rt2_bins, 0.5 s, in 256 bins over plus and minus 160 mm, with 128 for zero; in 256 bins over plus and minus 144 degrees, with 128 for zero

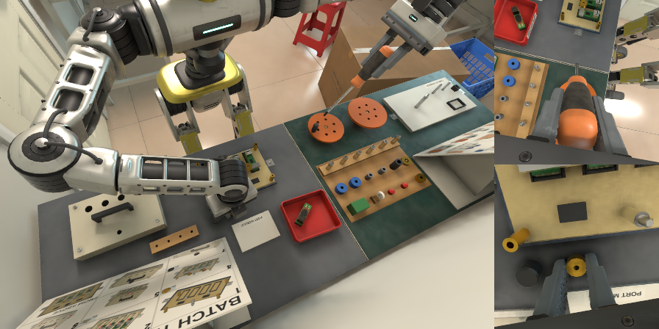R 424 -125 814, 0 0 -100, -2 100 0, 20. L 350 271 1086, -4 -49 -87, -100 8 0, 29. Base. Camera 607 -212 1451, -40 26 -88, 48 88 5

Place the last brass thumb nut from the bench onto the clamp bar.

0 128 128 128 128 128 128 254 128 128 128 128 128 128 252 128 128 128
